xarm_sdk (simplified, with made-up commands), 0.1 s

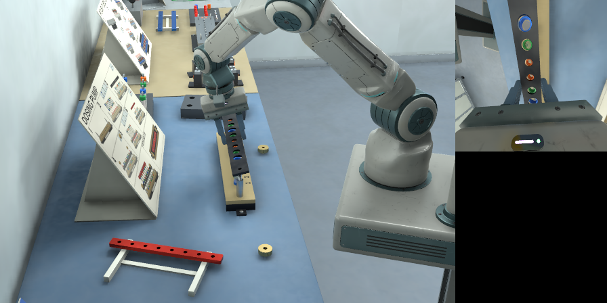R 467 -46 107, -21 -8 -97, 91 35 -23, 40. Base. Camera 64 1327 844, 26 -84 -48, -96 -29 -1
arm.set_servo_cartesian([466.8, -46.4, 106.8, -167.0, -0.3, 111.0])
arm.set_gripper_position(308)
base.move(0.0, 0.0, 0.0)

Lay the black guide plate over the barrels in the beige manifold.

arm.set_servo_cartesian([466.1, -46.4, 104.8, -173.5, -0.2, 111.0])
arm.set_gripper_position(3)
